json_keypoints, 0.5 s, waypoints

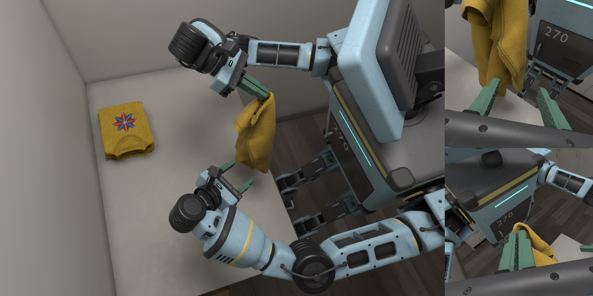R 375 -145 480, -74 54 -41, 59 80 -1, 2. L 449 -18 307, -82 -42 -40, -46 89 0, 60. Base. Camera 646 233 1053, -21 -40 -89, -95 30 8
{"right": {"points": [463.9, -210.1, 529.1, 368.8, -154.4, 480.5, 382.1, -136.3, 480.2]}, "left": {"points": [547.2, 31.8, 354.3, 430.9, 17.1, 306.8, 467.3, -54.1, 306.9]}, "base": [0.0, 0.0, 0.000]}

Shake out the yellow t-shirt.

{"right": {"points": [461.5, -206.4, 525.3, 363.8, -153.2, 479.3, 374.9, -136.5, 479.1]}, "left": {"points": [540.3, 26.9, 351.4, 422.9, 16.0, 305.4, 456.9, -56.4, 305.4]}, "base": [-0.2, 0.0, 0.000]}
